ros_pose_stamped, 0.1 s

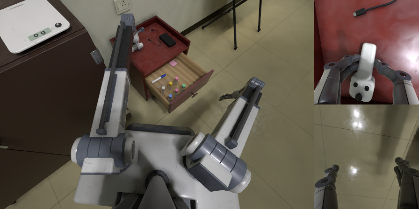R 446 -468 64, 0 1 -100, 55 84 1, 126, tips 0 -75 146, 12 74 147, -12 74 147. L 809 224 182, 28 -3 -96, -77 -60 -21, 29, tips 0 23 144, 12 -21 145, -12 -24 146. Camera 21 5 894, 41 4 -91, 9 -100 0
right_pose: {position: {x: 0.4459, y: -0.4681, z: 0.0636}, orientation: {x: -0.285, y: -0.958, z: -0.003, w: 0.002}}
right_gripper: {position: 0.1261}
right_thumb: {thumb_x: 0.0000, thumb_y: -0.0749, thumb_z: 0.1456}
right_index: {index_x: 0.0115, index_y: 0.0736, index_z: 0.1467}
right_middle: {middle_x: -0.0115, middle_y: 0.0736, middle_z: 0.1467}
left_pose: {position: {x: 0.8094, y: 0.2235, z: 0.1823}, orientation: {x: -0.885, y: 0.444, z: -0.135, w: 0.050}}
left_gripper: {position: 0.0289}
left_thumb: {thumb_x: 0.0000, thumb_y: 0.0231, thumb_z: 0.1441}
left_index: {index_x: 0.0115, index_y: -0.0214, index_z: 0.1453}
left_middle: {middle_x: -0.0115, middle_y: -0.0243, middle_z: 0.1458}

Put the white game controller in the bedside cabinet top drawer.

right_pose: {position: {x: 0.4458, y: -0.4681, z: 0.0634}, orientation: {x: -0.285, y: -0.958, z: -0.003, w: 0.002}}
left_pose: {position: {x: 0.8089, y: 0.2234, z: 0.1937}, orientation: {x: -0.884, y: 0.444, z: -0.135, w: 0.050}}
left_gripper: {position: 0.0143}
left_thumb: {thumb_x: 0.0000, thumb_y: 0.0050, thumb_z: 0.1380}
left_index: {index_x: 0.0115, index_y: -0.0074, index_z: 0.1413}
left_middle: {middle_x: -0.0115, middle_y: -0.0074, middle_z: 0.1407}
